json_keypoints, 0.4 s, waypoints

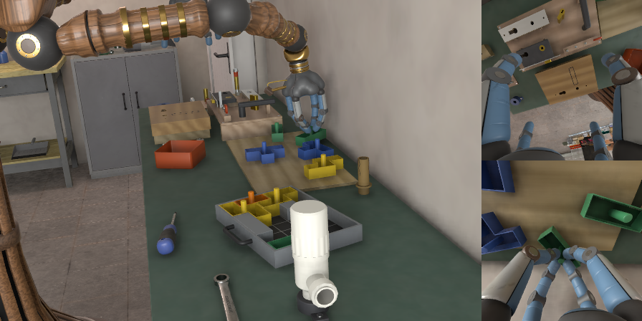R 871 -291 59, 12 -6 -99, 93 36 9, 15, tips 0 -17 179, 17 0 179, 0 17 179, -17 0 179. L 747 171 325, 0 0 -100, 0 -100 0, 195, tips 0 110 179, 110 0 179, 0 -110 179, -110 0 179. Base. Camera -315 -1627 551, 53 78 -31, 81 -58 -8
{"right": {"points": [856.0, -284.1, 178.1, 854.6, -297.6, 57.6, 886.7, -285.1, 60.8], "thumb": [0.0, -17.4, 178.6], "index": [16.9, -0.1, 179.1], "middle": [-0.3, 16.8, 179.2], "ring": [-17.0, -0.1, 179.3]}, "left": {"points": [747.3, 170.6, 445.3, 747.1, 63.1, 325.1, 746.9, 278.5, 325.5], "thumb": [0.0, 109.7, 178.8], "index": [109.8, 0.0, 178.8], "middle": [0.0, -109.7, 178.9], "ring": [-109.8, 0.0, 178.8]}, "base": [0.0, 0.0, 0.000]}

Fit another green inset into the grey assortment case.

{"right": {"points": [855.4, -285.0, 174.0, 860.9, -295.9, 54.2, 879.5, -288.7, 56.1], "thumb": [0.0, -9.0, 175.5], "index": [3.6, 0.0, 173.2], "middle": [-0.3, 3.4, 173.0], "ring": [-3.5, -0.2, 173.0]}, "left": {"points": [746.7, 170.7, 445.1, 746.7, 63.3, 324.8, 746.5, 278.7, 325.4]}}
